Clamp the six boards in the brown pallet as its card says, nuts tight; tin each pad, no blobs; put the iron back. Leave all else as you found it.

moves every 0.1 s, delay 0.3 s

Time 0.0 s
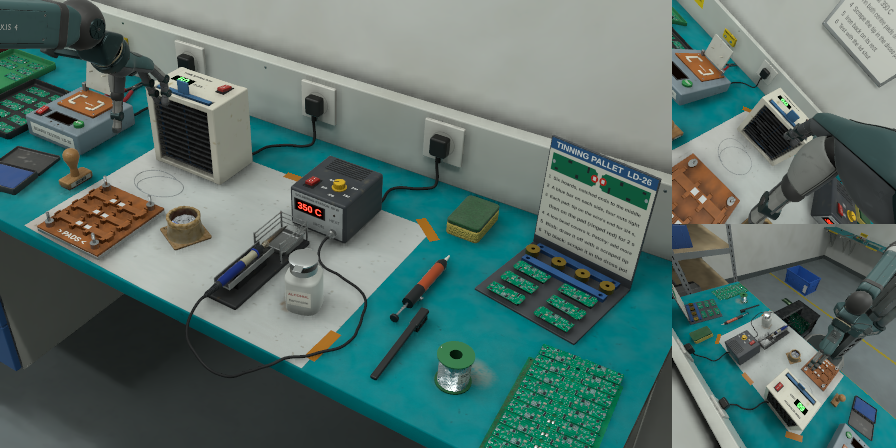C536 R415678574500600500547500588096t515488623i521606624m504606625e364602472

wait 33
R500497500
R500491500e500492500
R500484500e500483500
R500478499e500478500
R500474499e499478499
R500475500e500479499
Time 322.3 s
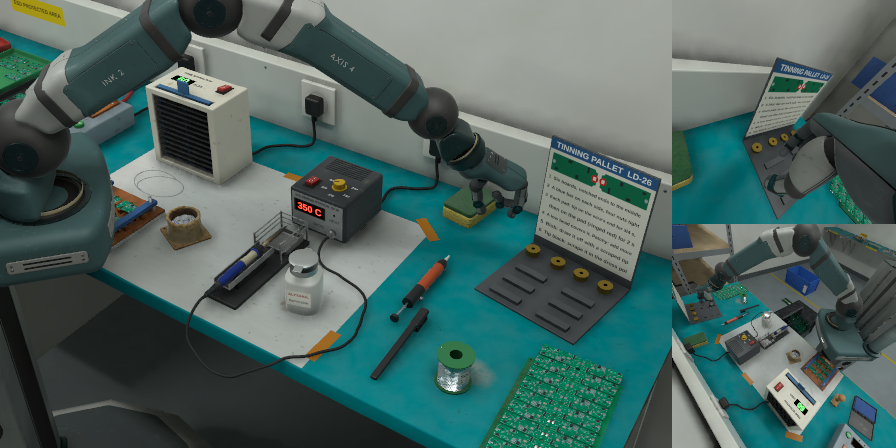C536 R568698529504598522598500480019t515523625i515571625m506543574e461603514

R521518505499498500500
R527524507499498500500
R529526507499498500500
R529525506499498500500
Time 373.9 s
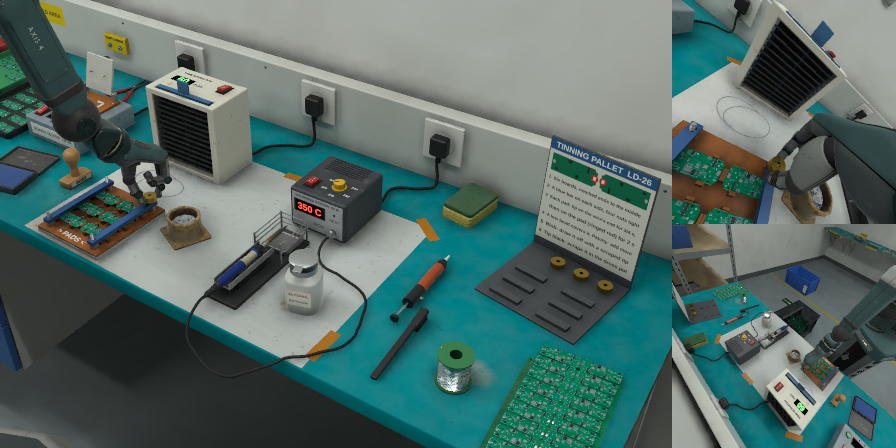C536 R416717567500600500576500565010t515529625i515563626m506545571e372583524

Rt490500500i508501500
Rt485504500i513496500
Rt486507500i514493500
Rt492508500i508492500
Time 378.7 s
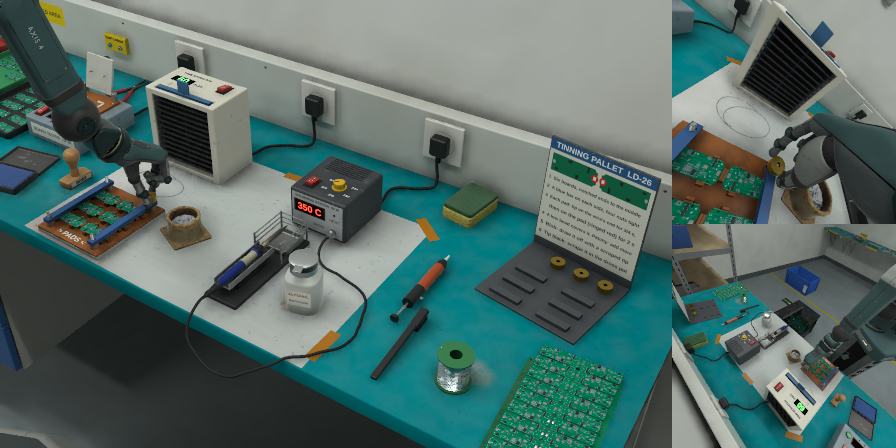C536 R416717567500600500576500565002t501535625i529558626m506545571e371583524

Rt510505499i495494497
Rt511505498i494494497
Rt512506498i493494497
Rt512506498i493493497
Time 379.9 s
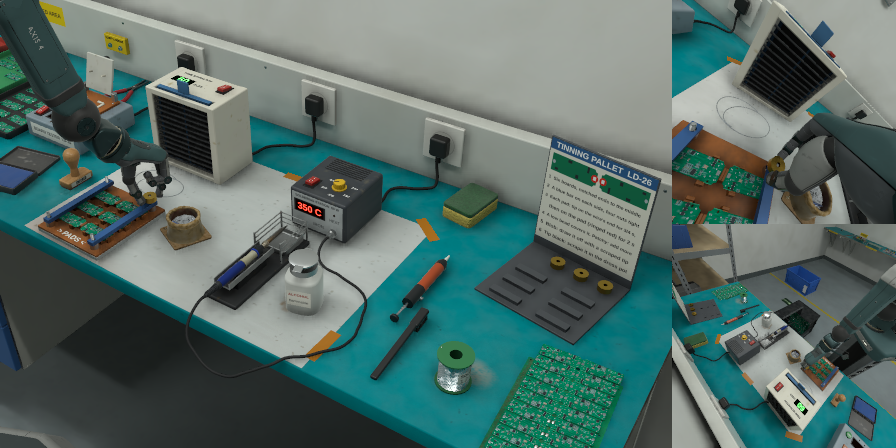C536 R416717567500600500576500565014t516527625i515565626m506545571e371583524

Rt485507500i514494500
Rt491508499i509493499
Rt499509499i502492499
Rt506510499i496490498
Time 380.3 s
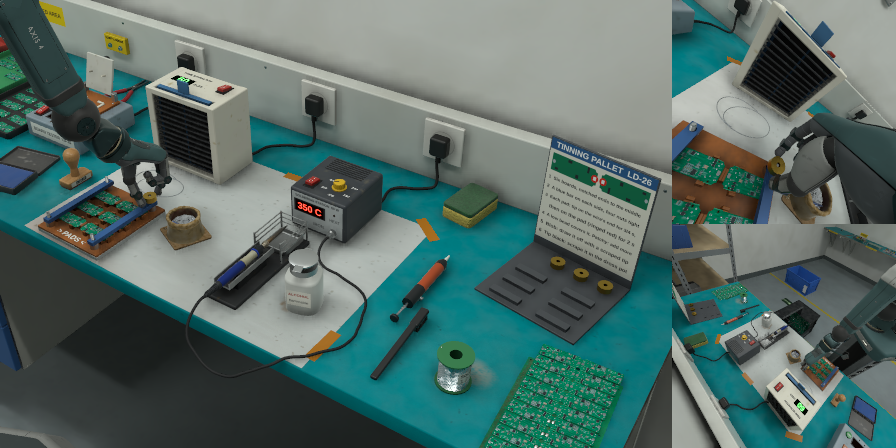C536 R416717567500600500576500565012t503528625i527564626m506545571e371583523

Rt508510499i494490498
Rt508505500i496493498
Ri496494498
Rt509504499i495495497
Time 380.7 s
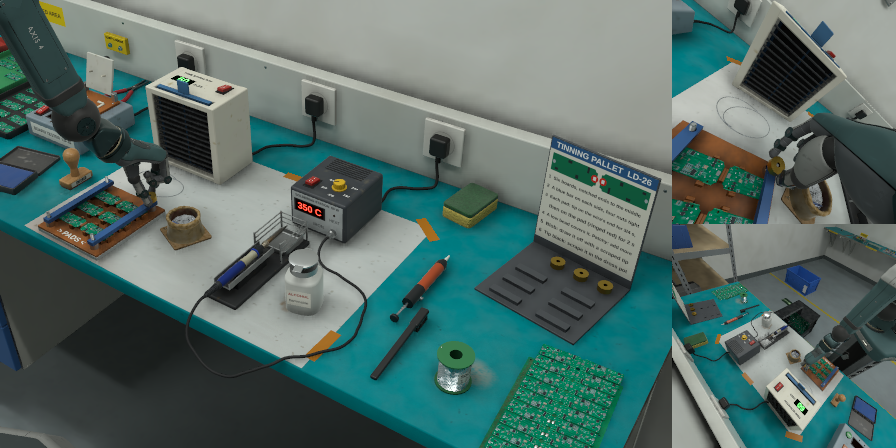C536 R416717567500600500576500565000t502536624i528557625m506545571e371583523

Rt510504499i494495498
Rt510505498i493495497
Rt511506498i493494497
Rt511507497i494493497
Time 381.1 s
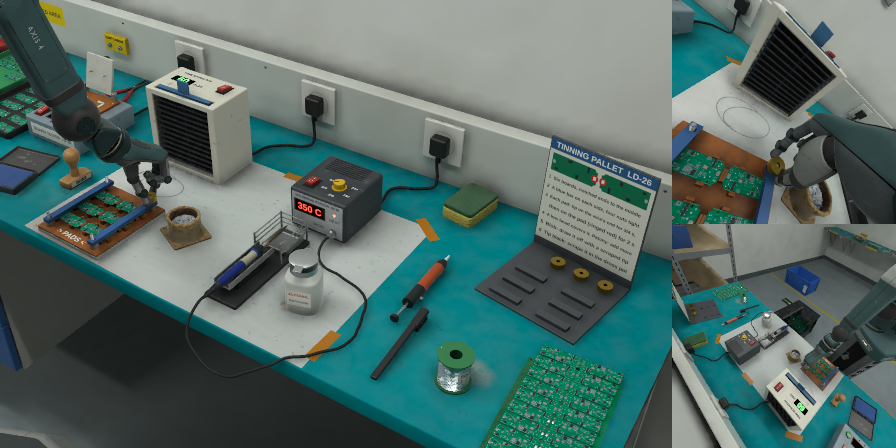C536 R416717567500600500576500565004t505533625i525560626m506545571e371583523

Rt510508498i496492498
hold
Rt504499500i498502500
Rt503496500i499505500
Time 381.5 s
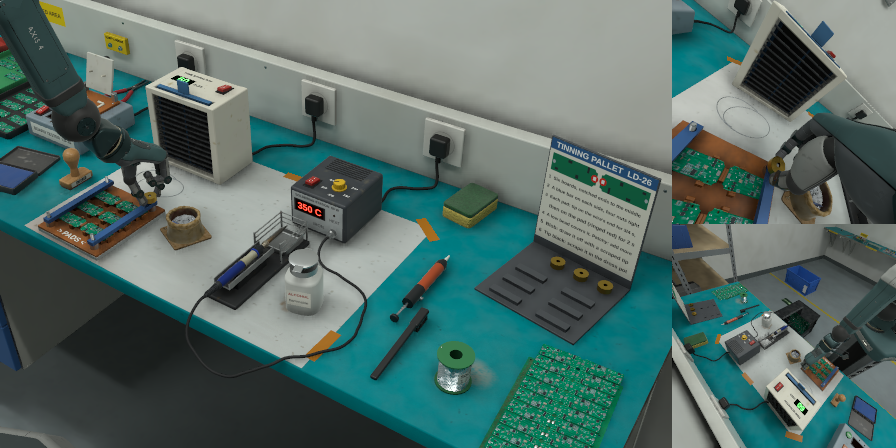C536 R416717567500600500576500565009t513529624i517562626m506545571e371583524

Rt501496500
Rt495497500i504503500
Rt488501500i510499500
Rt484506500i514495500
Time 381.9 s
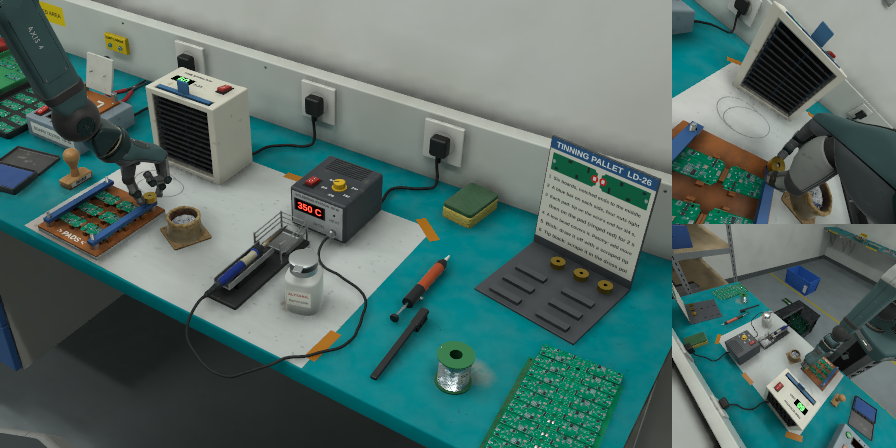C536 R416717567500600500576500565014t516526625i515566626m506545571e371583524

Rt488508500i512492500
Rt496509499i505492499
Rt504510499i498491498
Rt507510499i494490498
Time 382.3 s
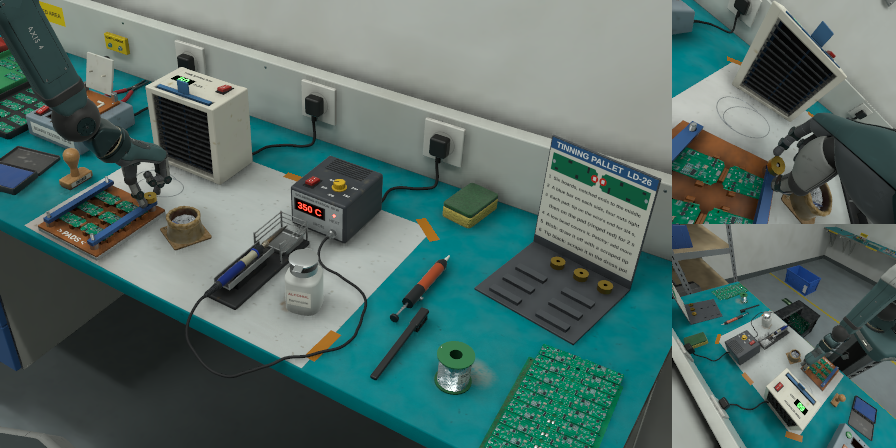C536 R416717567500600500576500565010t501529625i529563626m506545571e371583523

Rt508506500i495493498
Rt508505500
Rt508504499i495494497
Rt510504499i495495498
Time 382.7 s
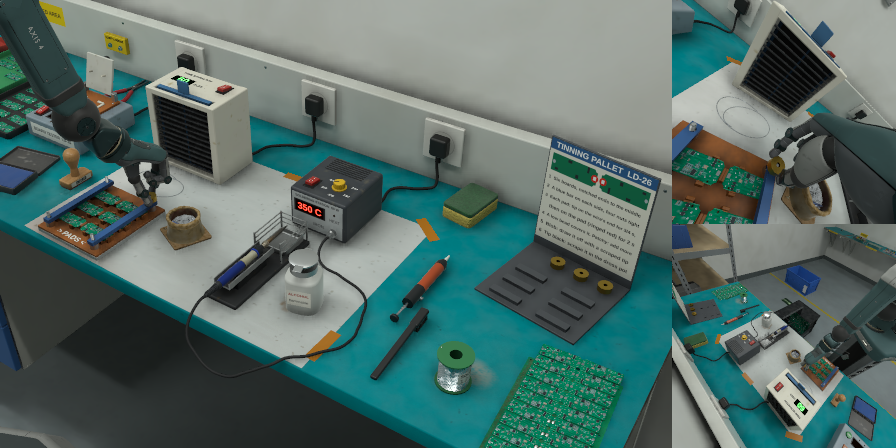C536 R416717567500600500576500565001t502535625i528557626m506545571e371582523

Rt511504498i494495497
Rt512505498i494494497
Rt512506498i494494497
Rt511507498i494493498
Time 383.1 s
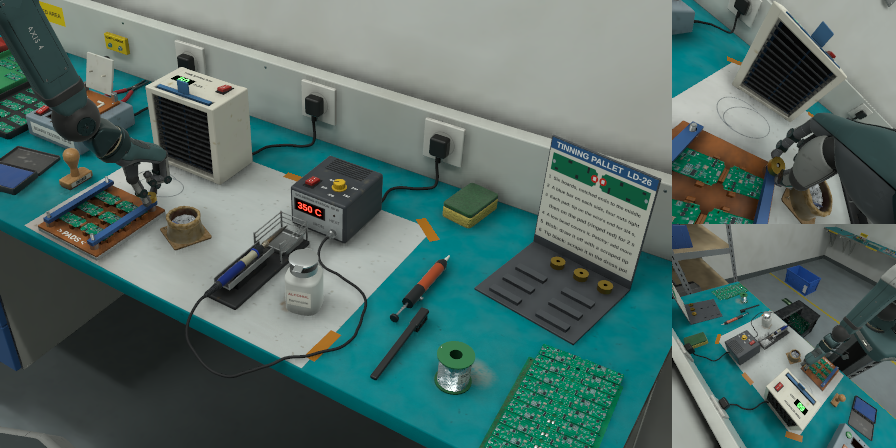C536 R416717567500600500576500565005t505533624i524560626m506545571e371583524

R500499499500500500500t511509498
Rt507499500i497501500
Rt506496500i498504500
R501500499t505495500i499505500
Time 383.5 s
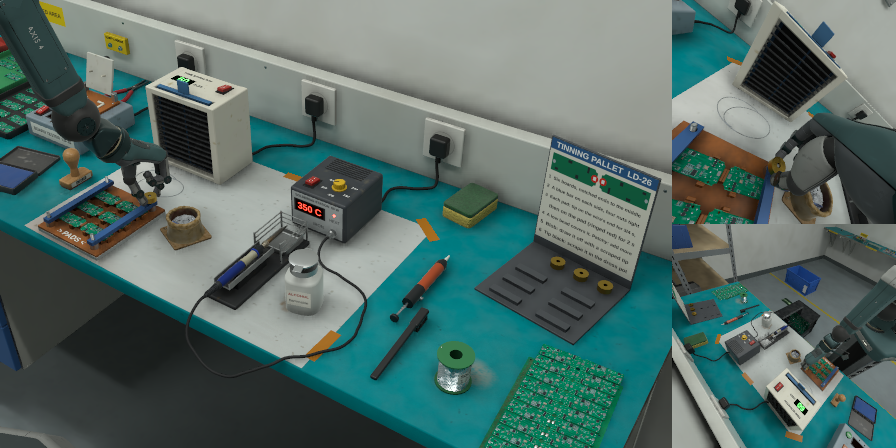C536 R416717567500600500576500565009t510530624i516563626m506545571e371583524

Rt499497500i502503500
Rt491500500i508500500
Rt485504500i513496500
Rt485507500i513493500
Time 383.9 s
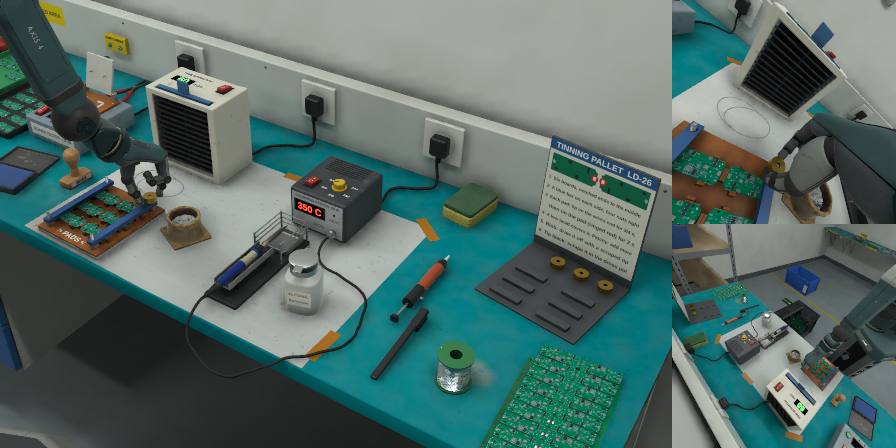C536 R416717567500600500576500565016t516525624i515567626m506545571e371582524

Rt492508500i508492499
Rt501510500i501491499
Rt507511499i495490498
Rt508510499i494491498
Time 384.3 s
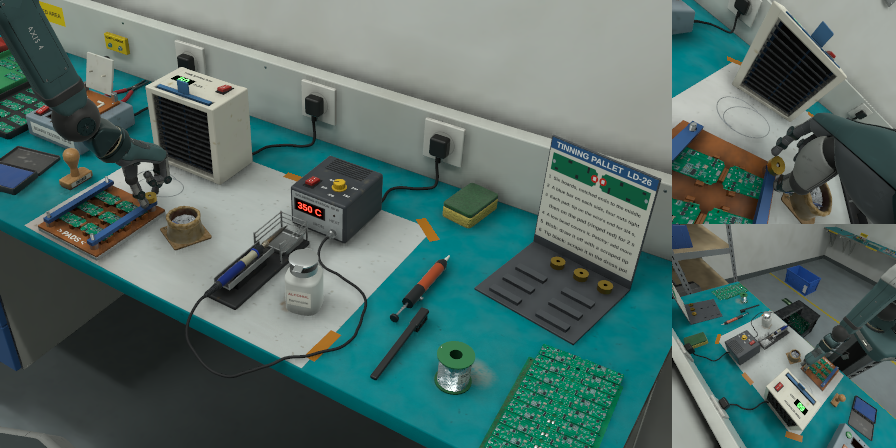C536 R416717567500600500576500565008t500530625i530561626m506545571e371583523

Rt508505500i495494498
Rt508504500
Rt510504499i495494497
Rt511504498i494495497
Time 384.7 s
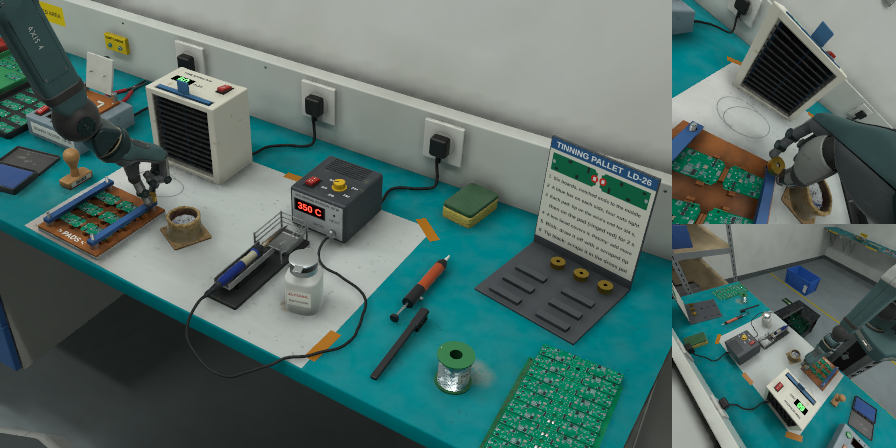C536 R416717567500600500576500565001t502536624i528558626m506545571e371582524

Rt512504498i493495497
Rt514505498i493494497
Rt514506499i494493498
Rt514506499
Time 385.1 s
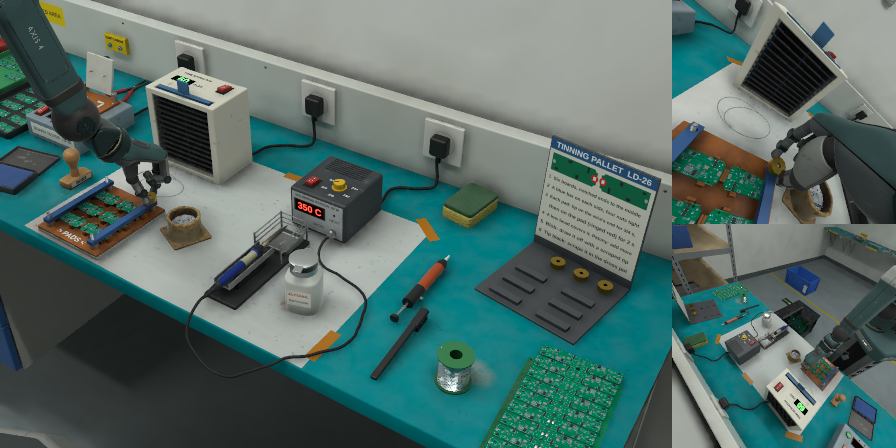C536 R416717567500600500576500565005t503533623i523560626m506545571e371583524

Rt514507499
R499499500t512503500i499496499
Rt512496501i499502500
Rt511493501i498506500
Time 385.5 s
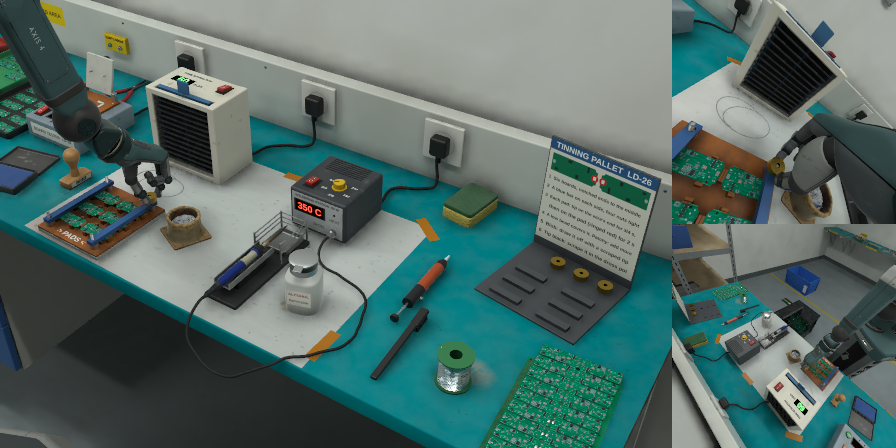C536 R416717567500600500576500565006t505532623i517561626m506545571e372583524

hold
R501500498
Rt500499500i500502500
Rt499499500
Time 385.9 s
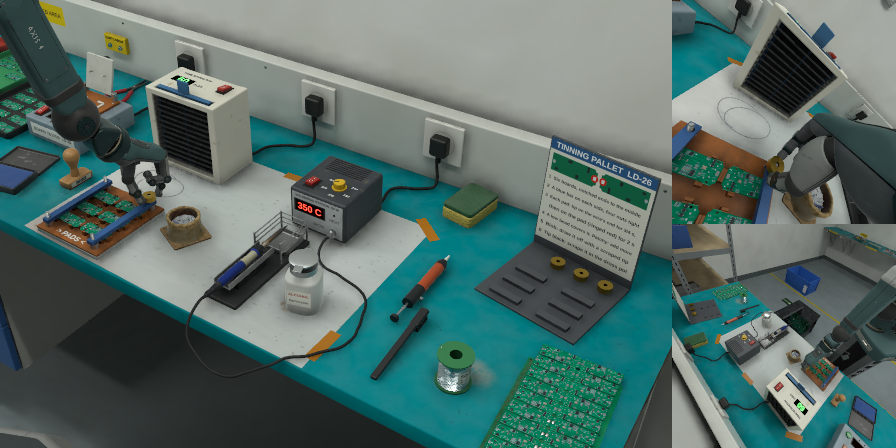C536 R416717567500600500576500565015t516526624i515566626m506545571e371583524

Rt500501500i500499500
Rt499500500i500501500m500500502
Rm500499504
hold
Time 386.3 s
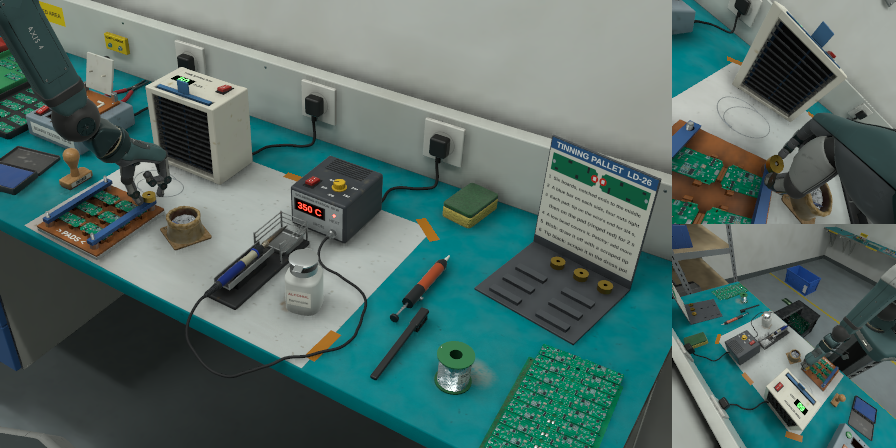C536 R416717567500600500576500565016t516525624i515568626m506545571e371583524

Rm500500501
Rm500500501
hold
R500499500t500498500i500502499
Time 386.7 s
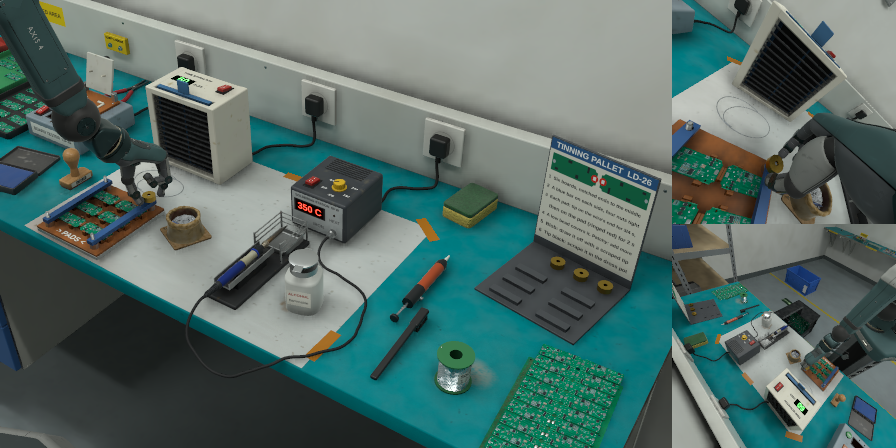C536 R416717567500600500576500565016t515525624i515569626m506544574e371583524

R500495500
R500489500
R499478500t500499500i500501500
R500467500
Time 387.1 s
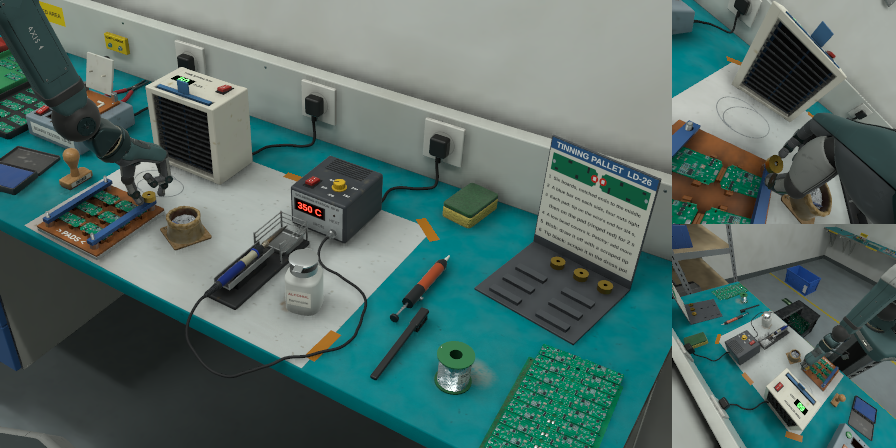C536 R416716567500600500576500565018t515524624i515570625m506544575e371582523

R500456500
R500449500
R500446499
R503447497500501500500
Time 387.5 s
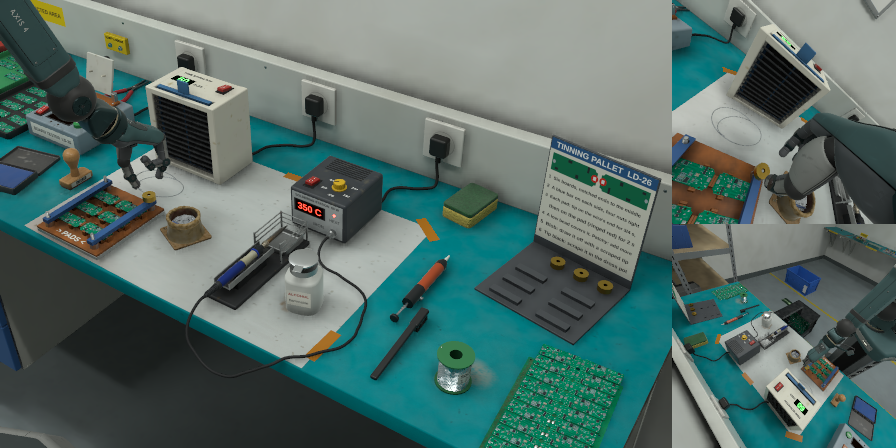C536 R416702567500600500576500565019t515523624i515571625m506544575e361575515

R513456488500505500500
R525468478500509501500
R534486471501513501500
R540501466501515501500
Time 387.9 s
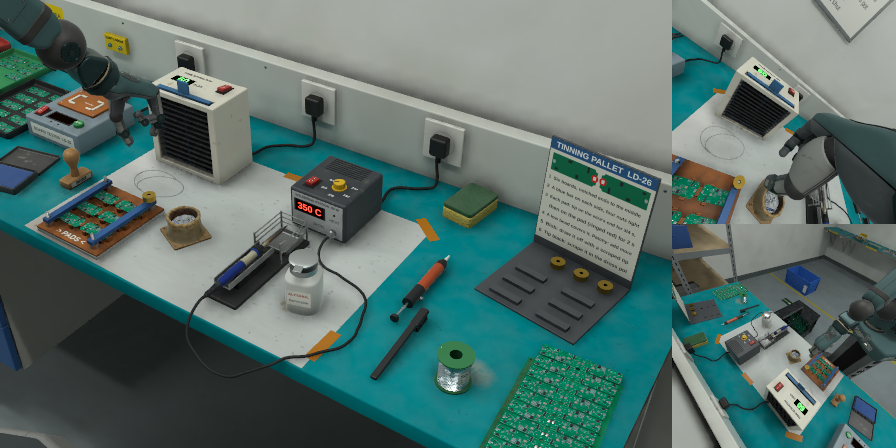C536 R418680565500600501578499562019t515523624i515571625m506544575e347569502

R542509463501515500500
R543511461501514500500
R542511460501514500500
R542511461501514500500
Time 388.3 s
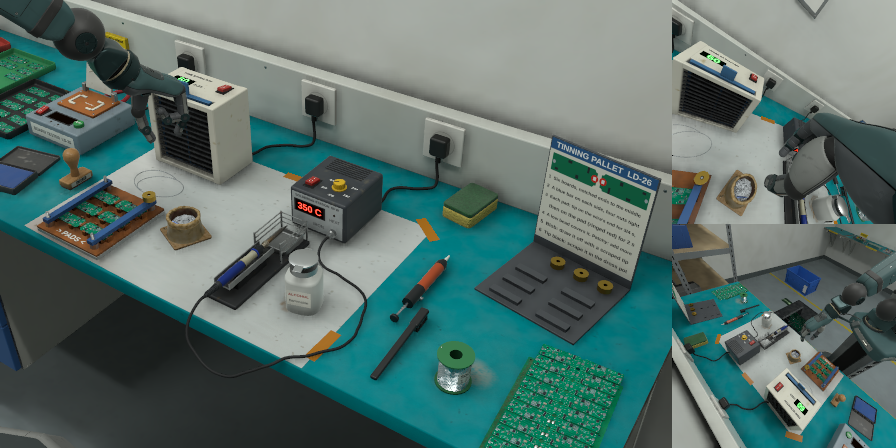C536 R434678552499600502589500545019t515523624i515571625m506544575e351569501

R542511461501513500500
R542512460501513500500
R542512460501512499500
R543511460501512499500
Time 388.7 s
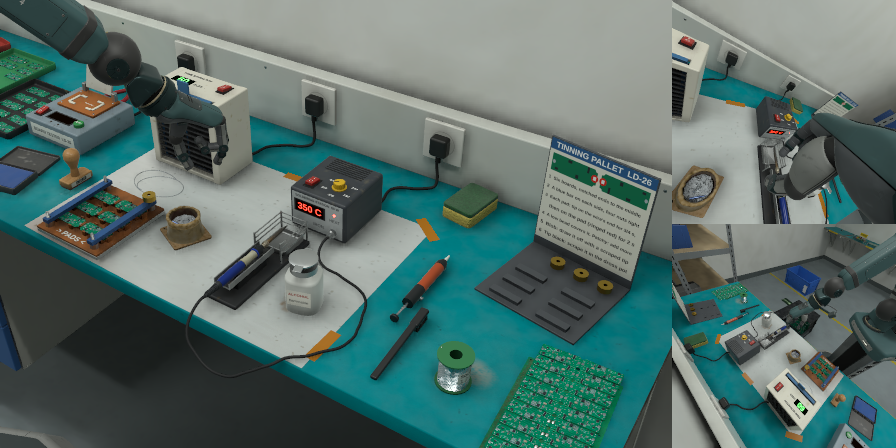C536 R452682536498600504597500526019t515523624i515571625m506544575e362572501

R542511461501511499500
R541512461501511499500
R541512461501511500500
R541512461501510500500
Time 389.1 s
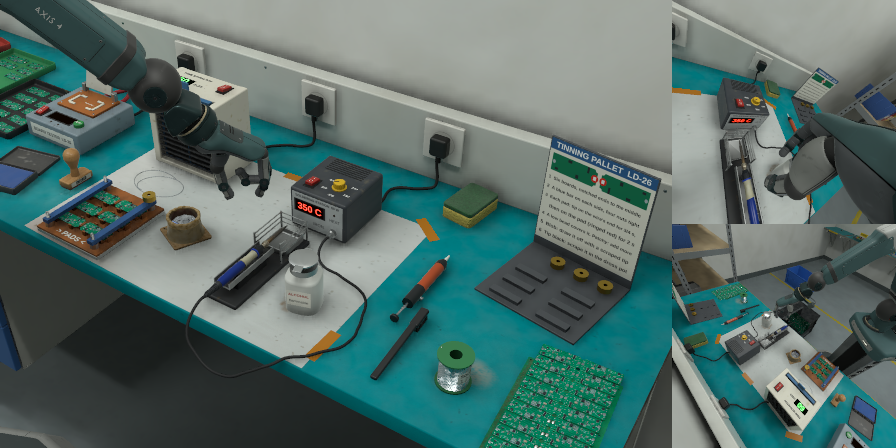C536 R470687520499600507600500508019t515523624i515571625m506544575e375578499

R541511462501509499500
R541511462501509499500
R541512462501509499500
R541512462501508499500
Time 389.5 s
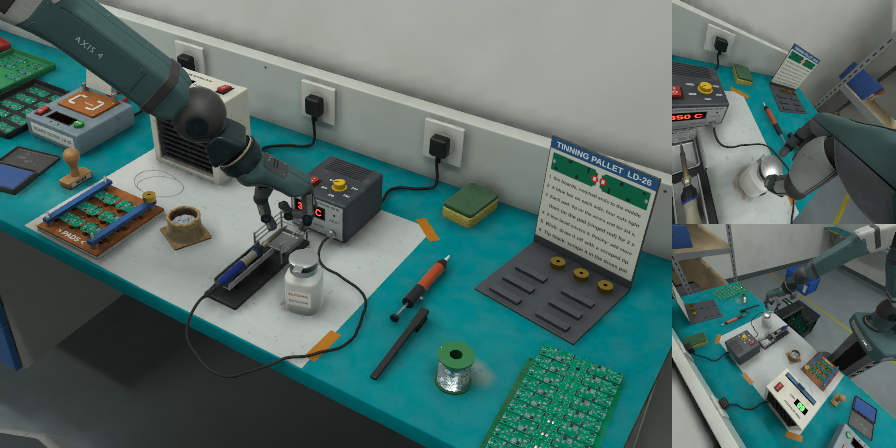C536 R487691504500600509600501493019t515523624i515571625m506544575e388586494

R539511463501508499500
R537510465501507499500
R530509472501505499500
R521507480501504499500
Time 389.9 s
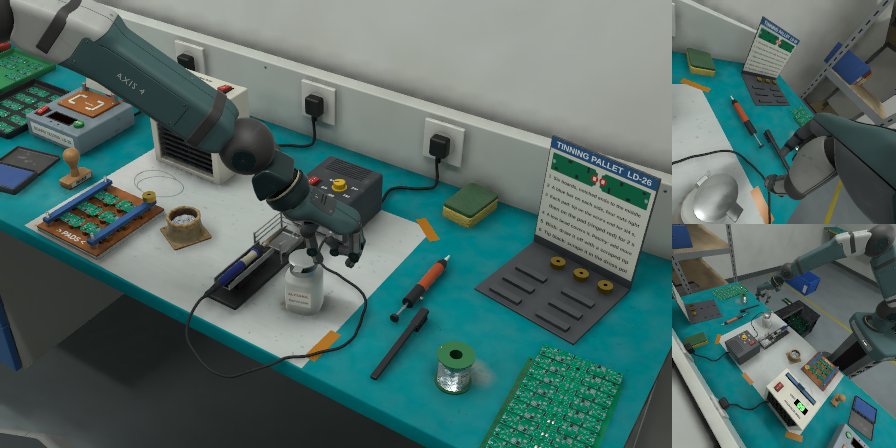C536 R505696489501599511598501481019t515523624i515571625m506544575e400598489

R511504489
hold
R500500499
hold
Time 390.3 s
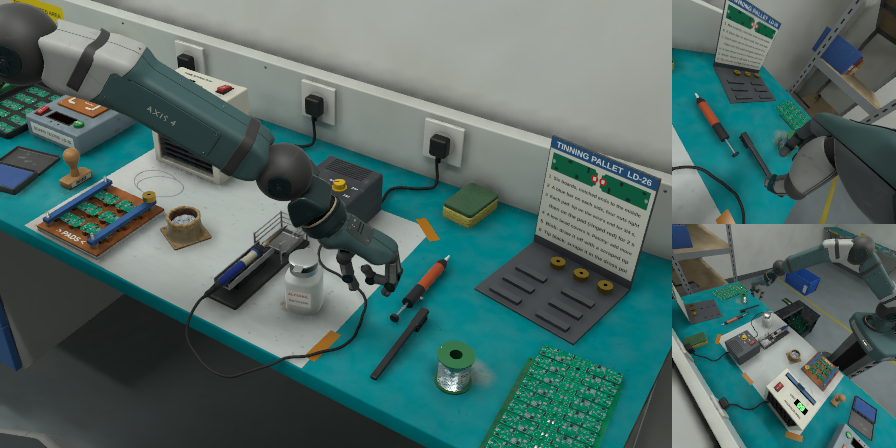C536 R515698480502599512597501475019t515523624i515571625m506544575e406607485

hold
B504500501
B514500503
R501501500500500500500 B526500504
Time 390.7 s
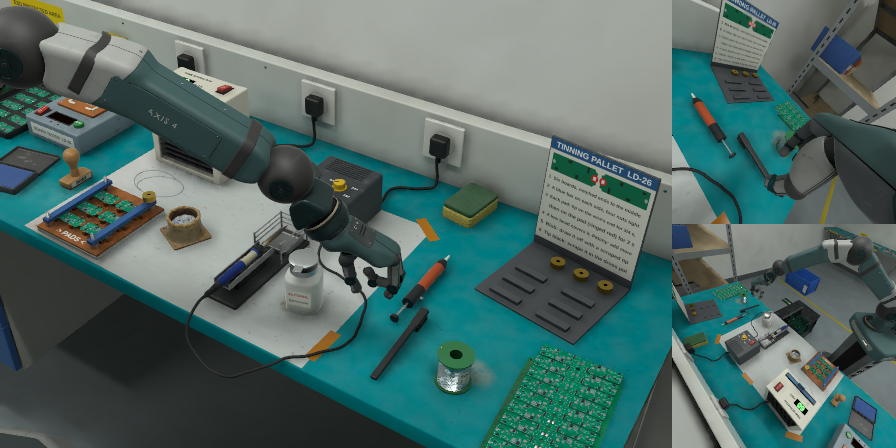C536 R515698480503599512597500475019t515523624i515571625m506544575e406607485

B537500505
B547500507
B555500509
B560500510
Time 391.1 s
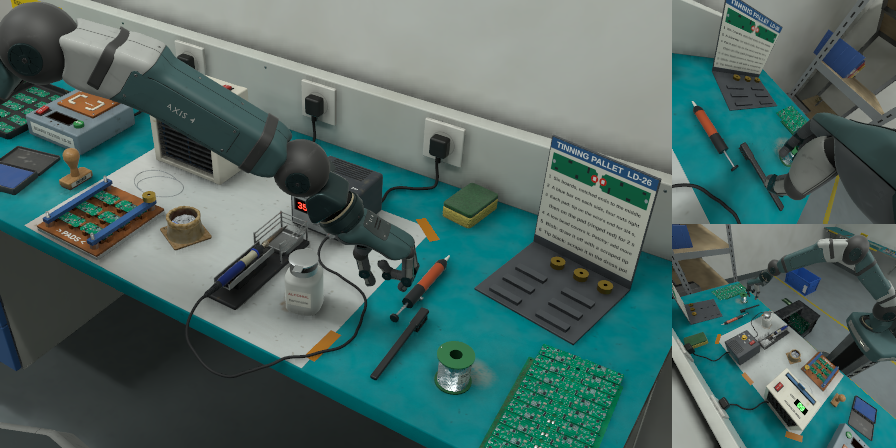C536 R525698486503599512597500476019t515523624i515571625m506544575e416607490

B563501510
B564501511
B563500510
B558500508
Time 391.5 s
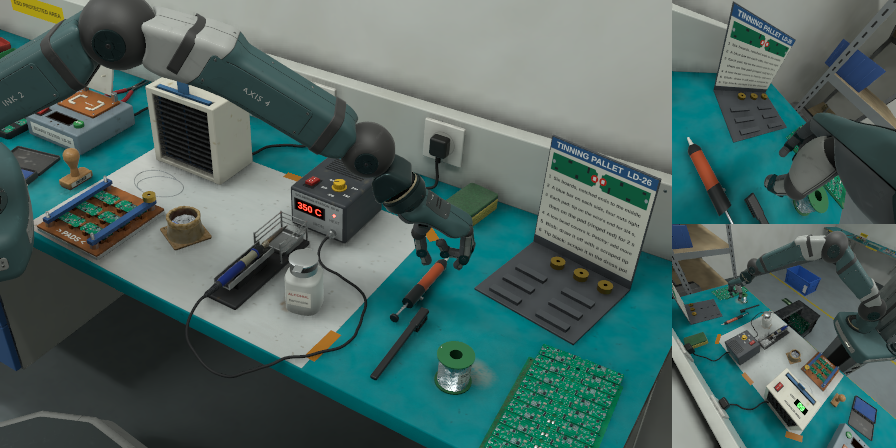C536 R549699501502599512598500479019t515523624i515571625m506544575e440607501

B551500509
B543500509
B533500506
B521500504
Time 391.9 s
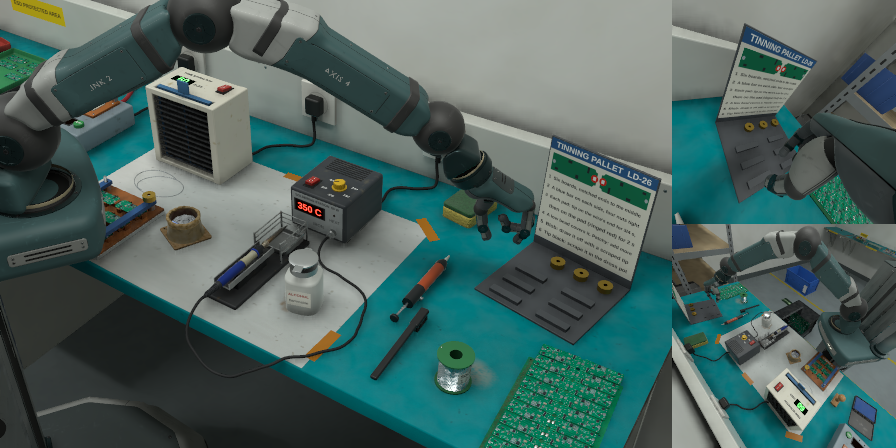C536 R572699516502599512598500481019t515523624i515571625m506544575e463607514

B509500502
hold
hold
hold
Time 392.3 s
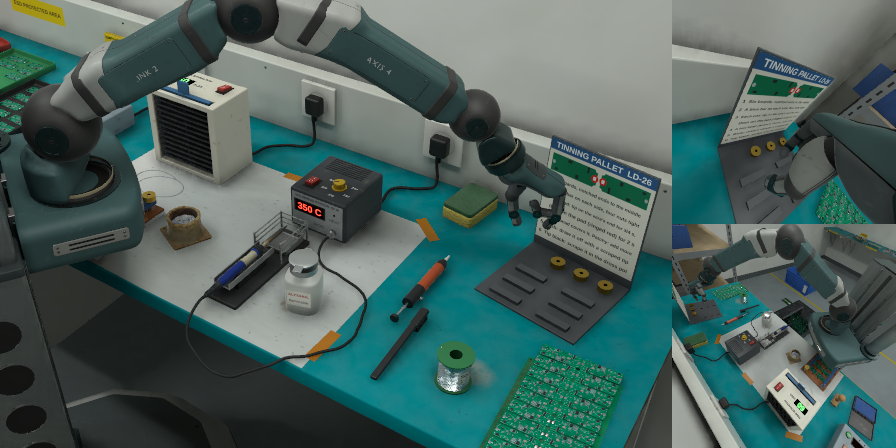C536 R582699523502599512598500483019t515523624i515571625m506544575e472607519

hold
hold
hold
R508509502
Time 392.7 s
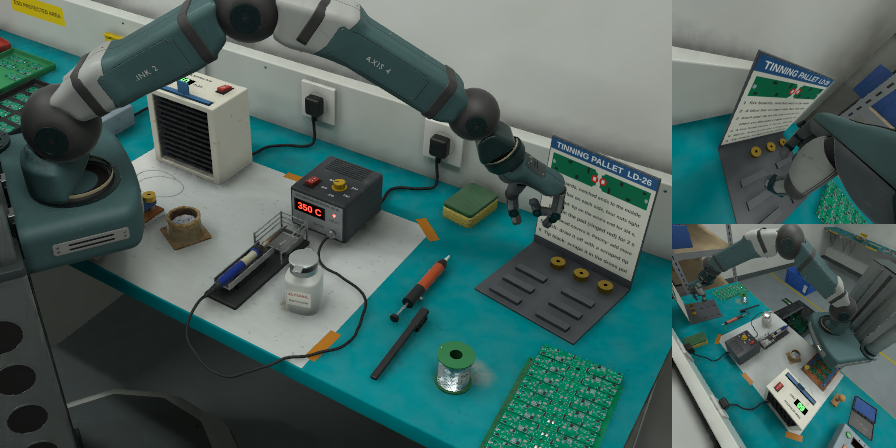C536 R581699523502599512599500483019t515523624i515571625m506544575e472607519

R518519504
R527529505
R531533506
R526529506500500499500
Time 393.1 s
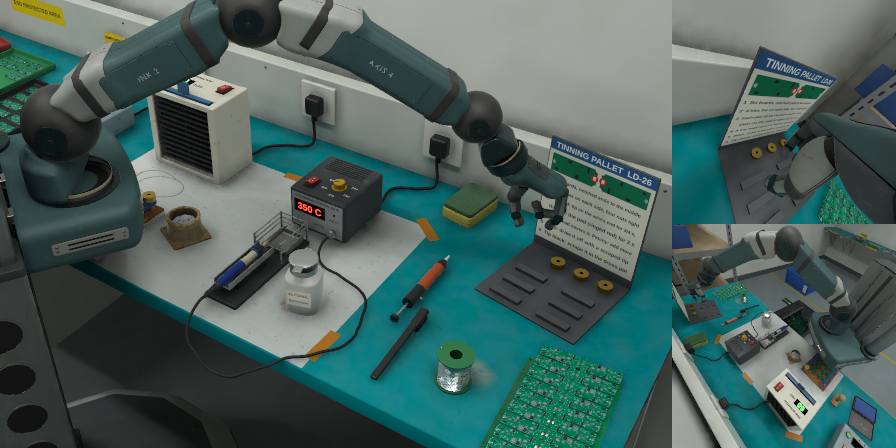C536 R585703524502599512599501483019t515523624i515571625m506544575e475612519

R519520504500500499500
R510510502
hold
hold
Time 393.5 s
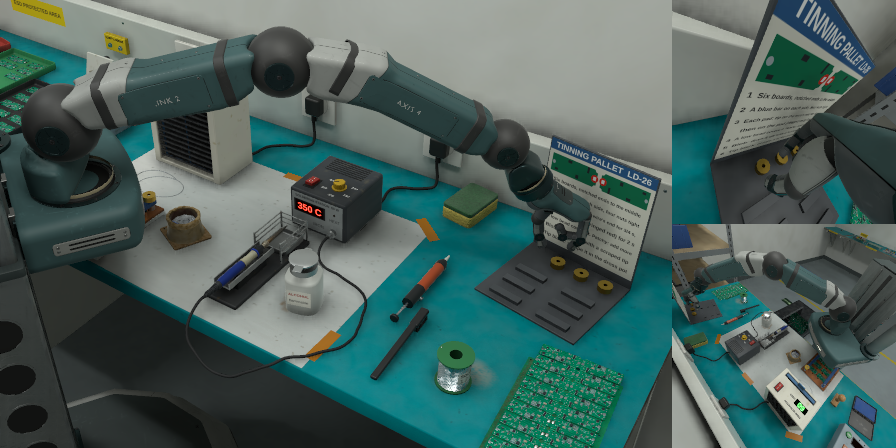C536 R596714526501599513599501484019t515523624i515571625m506544575e483632520

hold
R501510502
R501519504500499500500
R500520503
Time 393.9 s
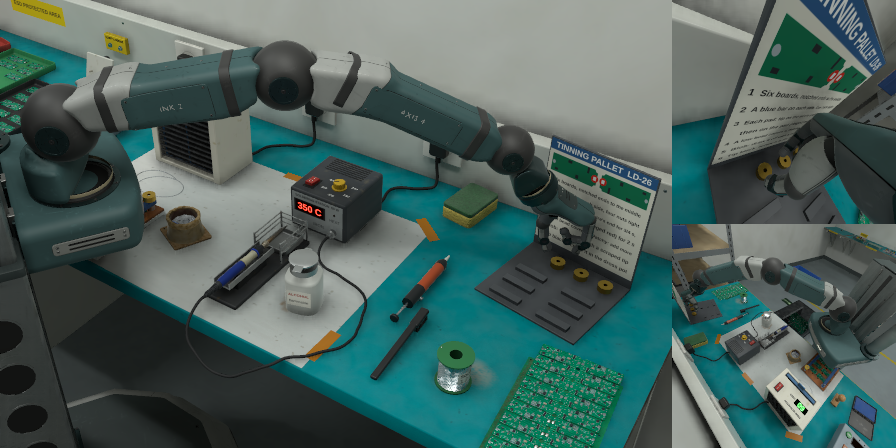C536 R597715526502599513599500484019t515523624i515571625m506544575e483633520

R500515501
R500509500
hold
hold
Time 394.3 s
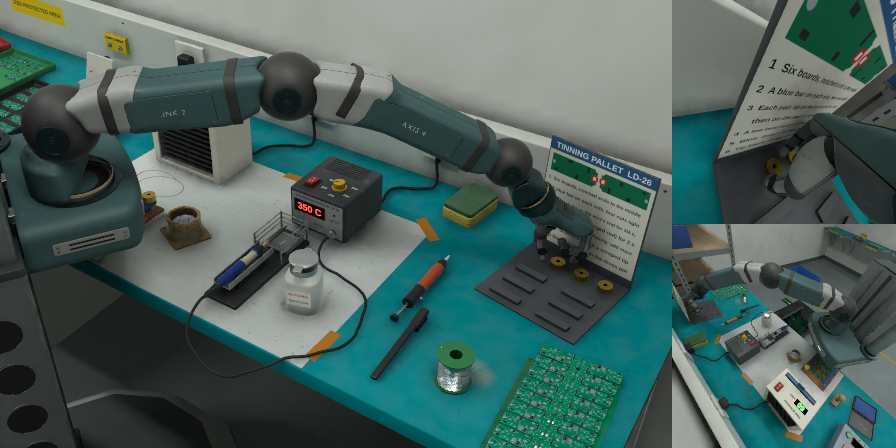C536 R597723527502599513599500484019t515523624i515571625m506544575e485639521

Rt500505500i500496500
hold
Ri500496500
Rt500504500i500496500
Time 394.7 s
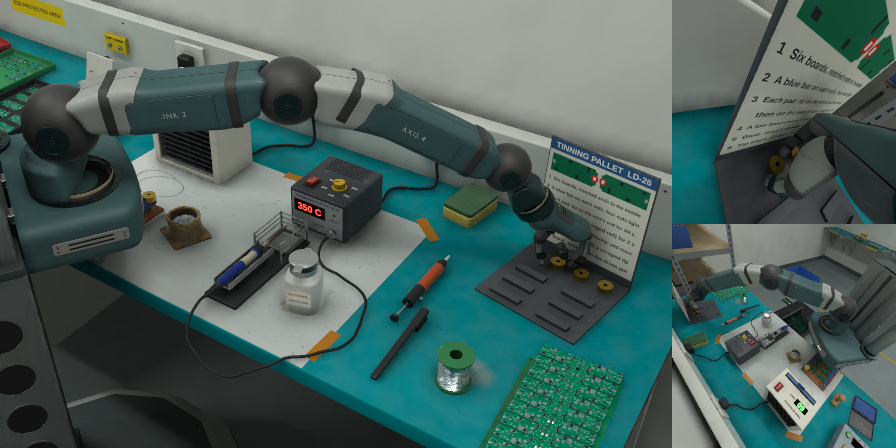C536 R597724527502599513599500484018t515524624i515570625m506544575e485640521

Rt500504500i500496500
Ri500496500
Rt499500500i500499500
Rt500504499i500496499m500500498
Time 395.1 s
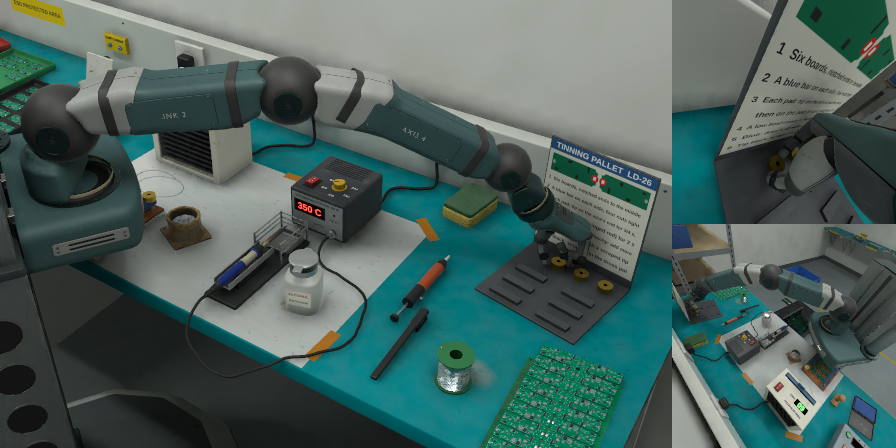C536 R597724527502599513599500484011t515529624i515565625m506544575e485640521

Rt501507498i501493498m500500497
hold
Rt501508498i501492498m500500497
Rm500500497
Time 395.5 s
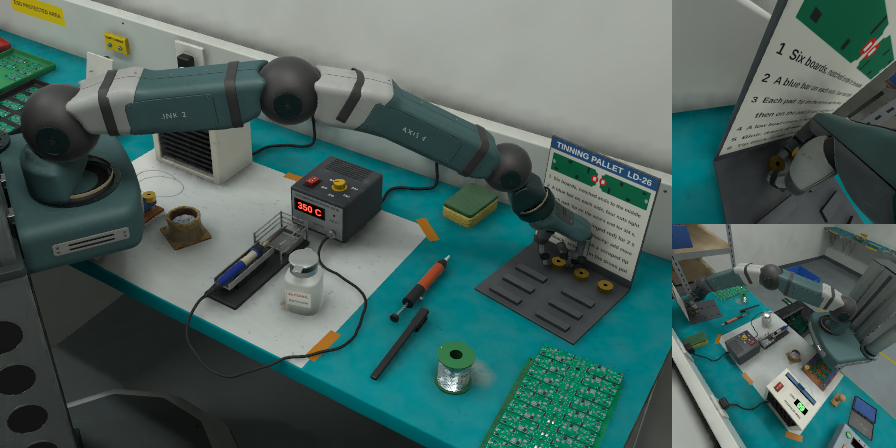C536 R597724527502599513599500484010t515530624i515564625m506544573e485640521

Rm500500497
Rm500500497
hold
Rm500500497
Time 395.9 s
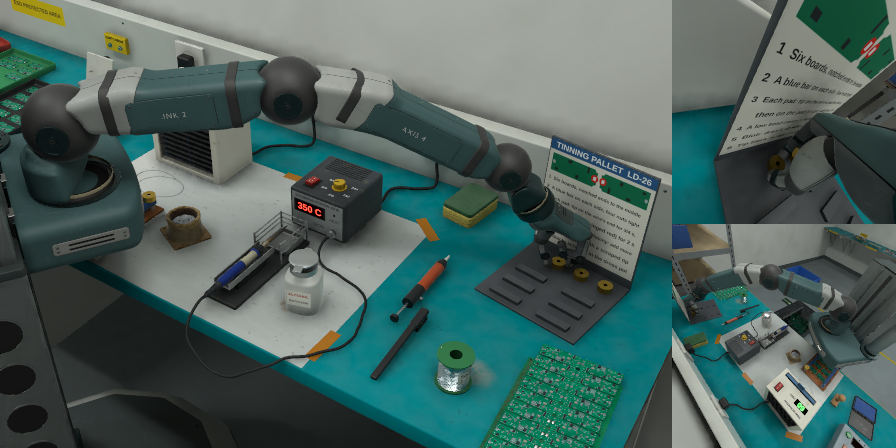C536 R597724527502599513599500484009t516530624i515564625m506544570e485640521

hold
Rm500500497
hold
Rm500500497
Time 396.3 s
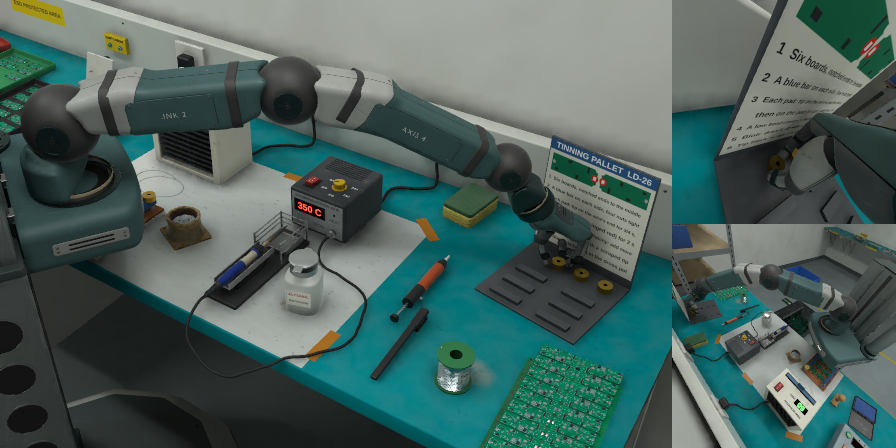C536 R597724527502599513599500484009t516530624i515564625m507544567e485640521

hold
hold
hold
hold
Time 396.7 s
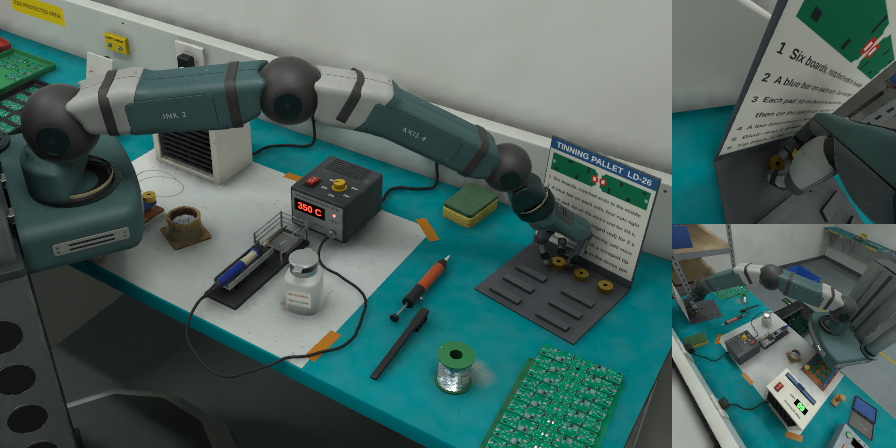C536 R597724527502599513599500484009t516530624i515564625m507544563e485640521

hold
hold
hold
hold
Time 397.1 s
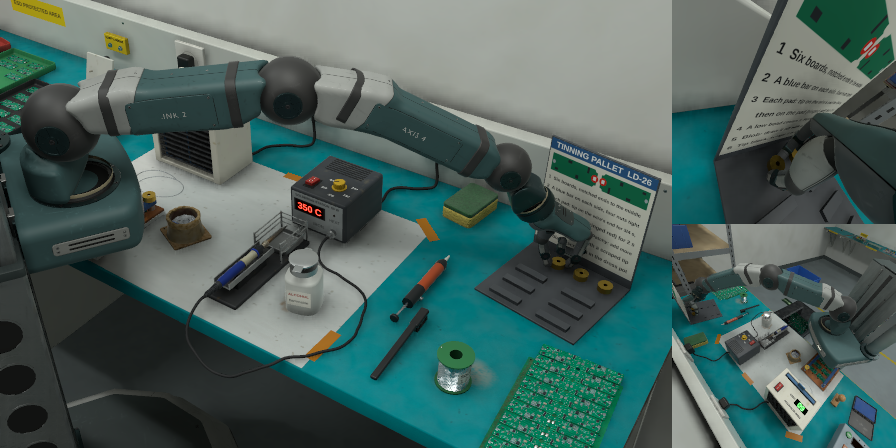C536 R597724527502599513599500484009t516530624i515564625m507544563e485640521

hold
hold
hold
hold
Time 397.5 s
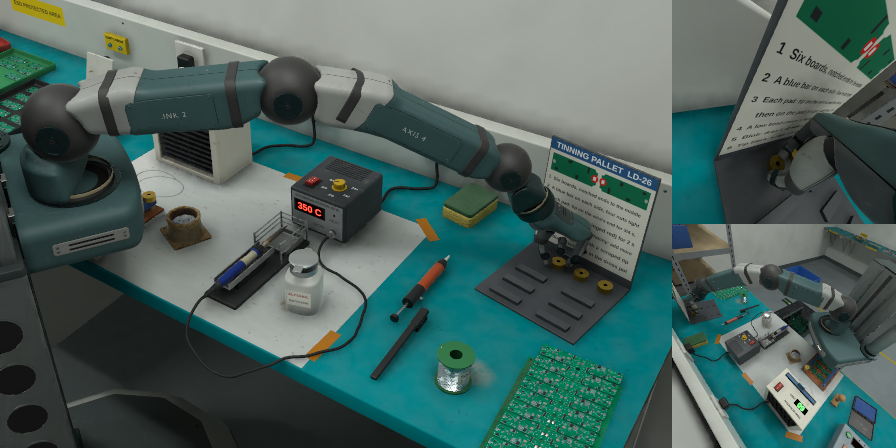C536 R597724527502599513599500484009t516530624i515564625m507544563e485640521

hold
hold
hold
hold
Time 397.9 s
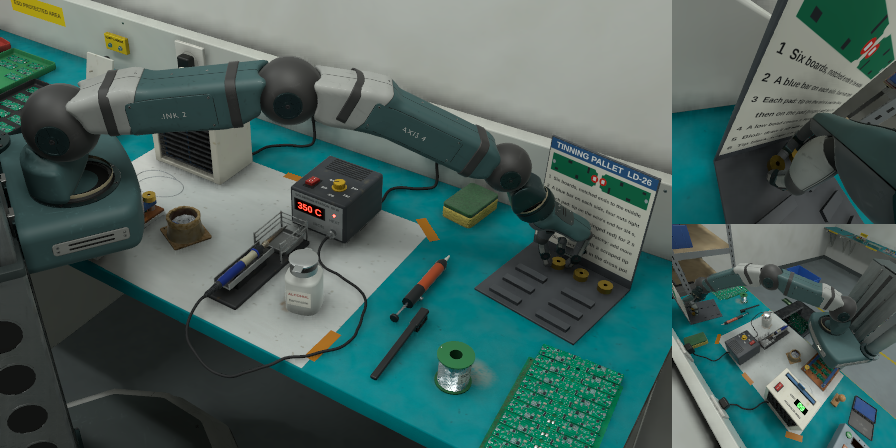C536 R597724527502599513599500484009t516530624i515564625m507544563e485640521

R499491500
R497482500
R489476500
R481474500
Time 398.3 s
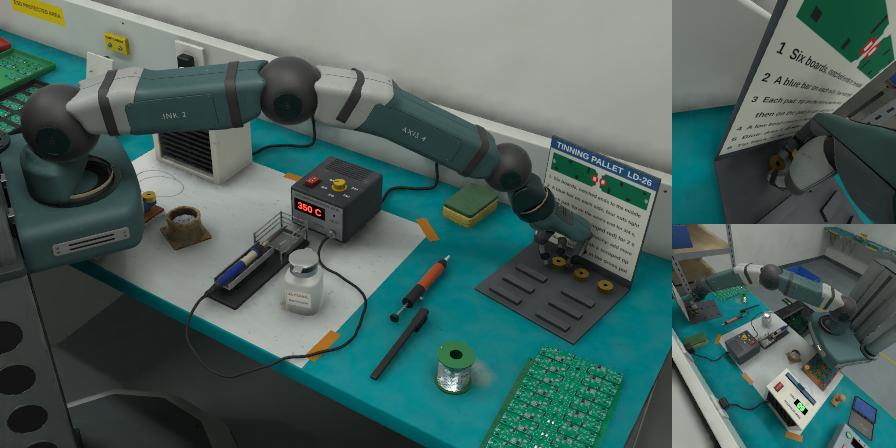C536 R597723527502599513599500484009t516530624i515564625m507544563e484638521

R475471499500500500500
R472471499
R476476499
R483483500
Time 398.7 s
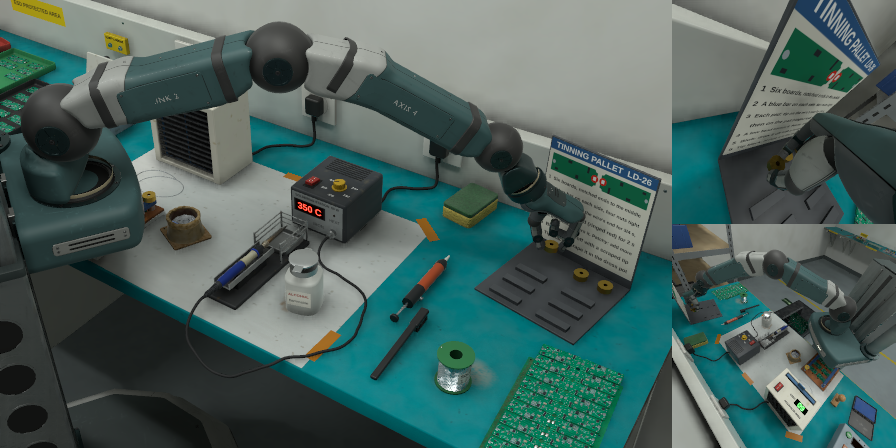C536 R590711527502599513599500484009t516530624i515564625m507544563e480621521

R492492500
hold
hold
hold
